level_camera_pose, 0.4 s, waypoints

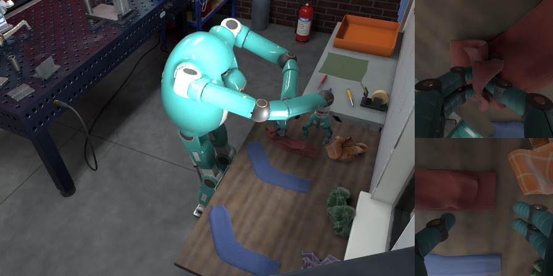R 456 1190 1191, 0 100 0, 90 -1 -44, 69, tips 0 -44 146, 12 42 147, -12 43 147. L 305 1250 1313, -4 95 32, 13 32 -94, 0, tips 0 7 142, 12 -10 145, -12 -10 145. Base. Camera 2078, -3 70 71, 100 4 0
R614798548500600500590499456069t500500500i500500500m500500500 L576812578496595532513532406000t500500500i500500500m500500500 B500500500

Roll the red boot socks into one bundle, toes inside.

R614798548500600500590499456070t500499500 L577815576496594534513534407000t500484491i500514494m500514494
